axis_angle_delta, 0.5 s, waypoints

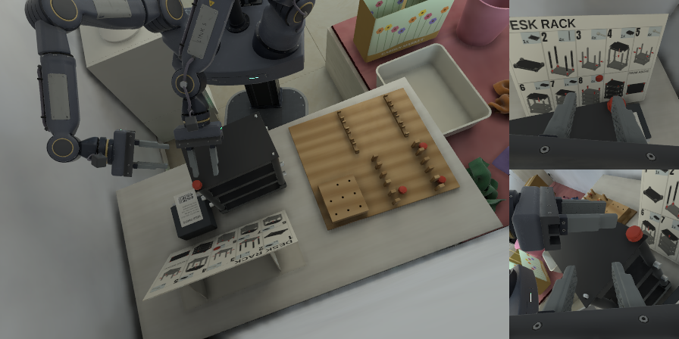R 545 -127 360, -9 86 -50, 86 -18 -48, 40. L 580 -16 339, 74 4 -67, 11 -99 7, 40. Base. Camera 852 252 1092, -34 -17 -93, -5 98 -17

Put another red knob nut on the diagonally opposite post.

right position: 0.7 1.3 -0.2; rotation: 0.01 -0.75 0.66 48.3; gripper: 4.0
left position: 0.3 13.5 -1.9; rotation: -0.41 0.23 0.88 31.0
